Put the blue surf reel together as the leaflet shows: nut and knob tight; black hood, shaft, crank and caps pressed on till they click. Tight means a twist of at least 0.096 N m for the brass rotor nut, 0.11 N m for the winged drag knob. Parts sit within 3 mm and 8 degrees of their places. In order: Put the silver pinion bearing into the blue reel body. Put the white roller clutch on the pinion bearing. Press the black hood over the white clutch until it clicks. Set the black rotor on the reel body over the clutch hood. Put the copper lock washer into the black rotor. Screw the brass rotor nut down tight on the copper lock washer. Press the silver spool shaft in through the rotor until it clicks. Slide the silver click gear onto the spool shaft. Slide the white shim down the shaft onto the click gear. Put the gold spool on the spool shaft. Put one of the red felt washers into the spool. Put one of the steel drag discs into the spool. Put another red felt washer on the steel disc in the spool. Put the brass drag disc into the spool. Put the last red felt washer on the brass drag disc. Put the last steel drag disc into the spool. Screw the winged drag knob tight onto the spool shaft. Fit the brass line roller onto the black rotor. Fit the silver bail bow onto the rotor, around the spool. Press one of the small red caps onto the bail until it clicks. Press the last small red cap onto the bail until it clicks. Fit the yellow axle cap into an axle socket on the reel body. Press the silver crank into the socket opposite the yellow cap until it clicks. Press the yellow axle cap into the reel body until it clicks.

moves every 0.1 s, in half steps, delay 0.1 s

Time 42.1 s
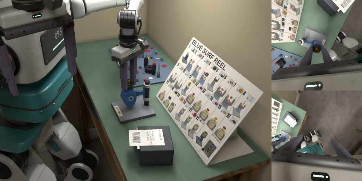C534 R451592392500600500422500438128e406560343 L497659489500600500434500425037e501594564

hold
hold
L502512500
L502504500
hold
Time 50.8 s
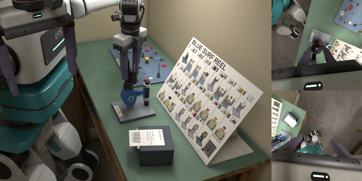C534 R452592392500600500422500438128e406560344 L499646487500600500566500575049e502591562

hold
hold
L498500502
L495502505
L493502507
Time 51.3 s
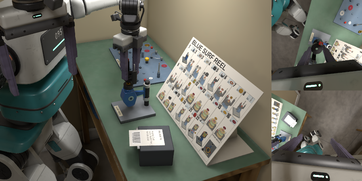C534 R452592392500600500422500438128e406560344 L499646487500600500566500575049e502591562

L494500509
L492500510
L493502507
L498504502
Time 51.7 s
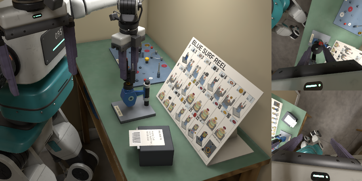C534 R452592392500600500422500438128e406560344 L497646490500600500566500575049e501591564

L500506500
L500510500
L500510500
L500510500
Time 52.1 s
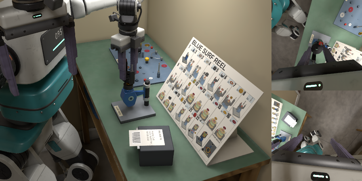C534 R452592392500600500422500438128e406560344 L497648490500600500566500575049e501592564

L500512500
L500512500
L500510500
L500510500
